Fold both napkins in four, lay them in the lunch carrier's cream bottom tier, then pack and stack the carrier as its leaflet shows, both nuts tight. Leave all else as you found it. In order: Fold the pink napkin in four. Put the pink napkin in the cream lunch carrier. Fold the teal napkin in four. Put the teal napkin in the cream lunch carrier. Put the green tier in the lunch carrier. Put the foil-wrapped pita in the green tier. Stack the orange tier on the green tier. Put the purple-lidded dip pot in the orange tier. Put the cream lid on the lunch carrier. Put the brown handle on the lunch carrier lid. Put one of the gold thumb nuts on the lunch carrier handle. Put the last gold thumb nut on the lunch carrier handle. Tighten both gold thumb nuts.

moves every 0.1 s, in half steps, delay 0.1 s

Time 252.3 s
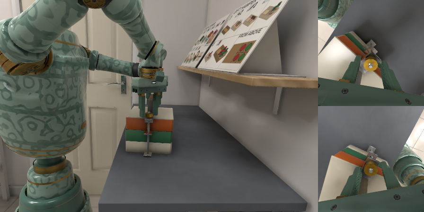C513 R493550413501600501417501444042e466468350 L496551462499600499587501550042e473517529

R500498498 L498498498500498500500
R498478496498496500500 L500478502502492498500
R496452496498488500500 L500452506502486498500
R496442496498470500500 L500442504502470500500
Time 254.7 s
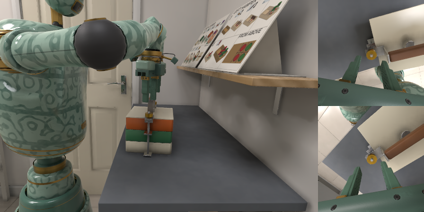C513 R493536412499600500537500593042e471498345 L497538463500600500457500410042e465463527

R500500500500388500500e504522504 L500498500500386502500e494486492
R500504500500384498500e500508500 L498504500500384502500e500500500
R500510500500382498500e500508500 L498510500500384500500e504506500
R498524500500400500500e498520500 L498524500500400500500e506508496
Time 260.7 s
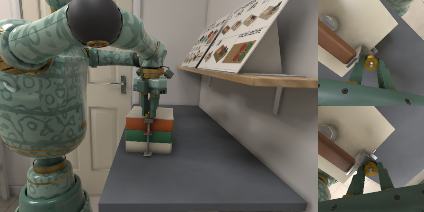C513 R493550412500600501577501437027e469486344 L497551463499600500454500589027e474501532

R500498500500502500500 L496500502500504500500
R500498500500512500500 L496500502500512500500
R500498500500522500500 L498500502500522500500
R500498500500532498500 L498500502500532500500
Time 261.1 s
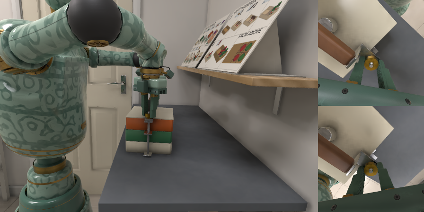C513 R493550412500600501574501433027e469486344 L497551463500600500458500591027e474502532

R500498500500536498500 L498500502500538500500
R500498500500526500500 L496500502502526500500
L496500502502512500500
hold
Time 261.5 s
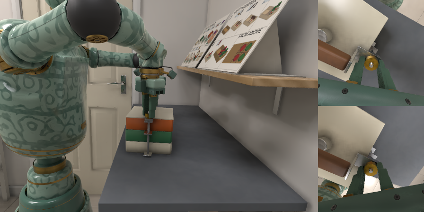C513 R493550412500600501559501419027e468484344 L497551462500600500477500597027e474504532

hold
R500498500500510498500 L498500504500510500500
R500498500500522498500 L498500504500522500500
R500498500500532500500 L498500504500532500500
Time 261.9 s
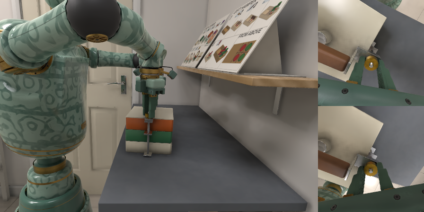C513 R493550412500600501555501417026e468484344 L497551462500600500482500598027e474504532

R500498500498534500500 L498500504502536500500
R500498500498524500500 L498500504502524500500
hold
hold
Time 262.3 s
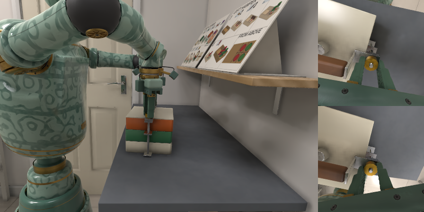C513 R493550412500600500539500408025e468482345 L497551462500600500502500600026e474506531

L498500504500508500500
L498500504500516500500
L500500504502524500500
L500500504502528500500
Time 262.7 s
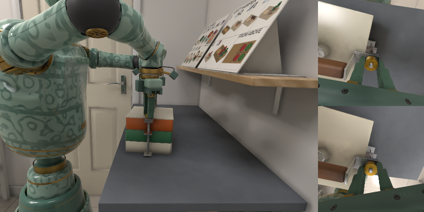C513 R493550412500600500539500408025e468482345 L497551462500600500509500600025e474506532

L498500504500522500500
hold
hold
L500500502500500500500
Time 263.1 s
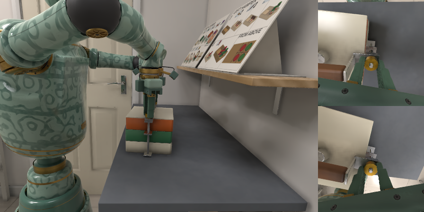C513 R493550412500600500539500408025e468482345 L497551462500600499520500598026e474508531

hold
hold
hold
L500500500
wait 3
R502500500500502498510 L500500500500500500510
R502500500500502498507 L500500500500500500506
hold
hold
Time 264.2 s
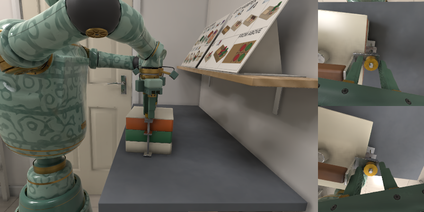C513 R493550412501600500538500408034e468482345 L497551462500600500520500598032e474508531

R498498500 L498498500
R498486500 L498486502500502500500
R498468500 L498468504
R498450498 L498450506
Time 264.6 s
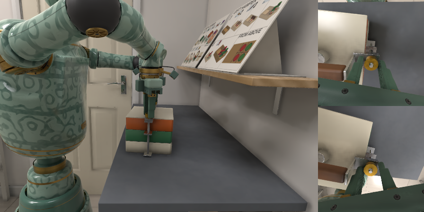C513 R493549412501600500538500407032e468481345 L497550462500600500520500598032e474507531

R498440496 L496440508
R491442474 L489444526
R482452443 L478454555
R475462421 L469462577
